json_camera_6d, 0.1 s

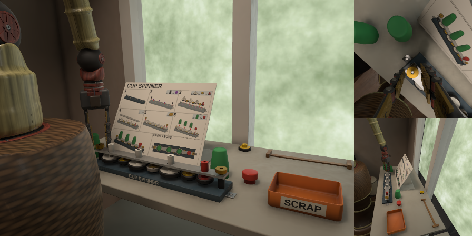R -268 81 885, 4 98 21, 95 -10 28, 39. Camera 338, -4 -98 -21
{"arm": {"position": [-0.268, 0.081, 0.885], "rotation": [-0.299, -0.189, 0.935, 0.953, -0.103, 0.284], "gripper": 0.039}}

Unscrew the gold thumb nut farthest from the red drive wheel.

{"arm": {"position": [-0.269, 0.080, 0.885], "rotation": [-0.299, -0.188, 0.935, 0.953, -0.102, 0.284], "gripper": 0.021}}
